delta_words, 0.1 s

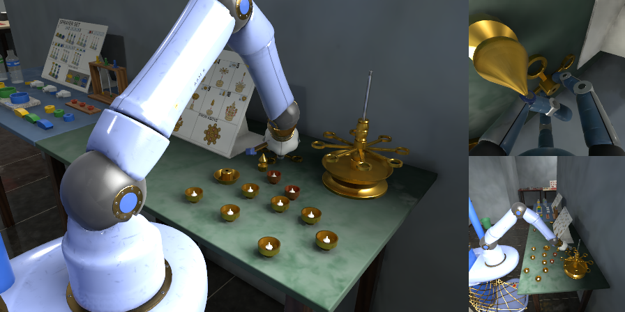R 131 481 1004, 9 71 70, 8 -70 71, 31, tips 0 28 103, 20 7 150, -19 6 149. Base. Camera 500, 0 44 90, 100 0 0

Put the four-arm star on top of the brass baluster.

R right 2 up 30 near 1 tipaway 0 close 15t500500500i486497495m514498495 B500500500
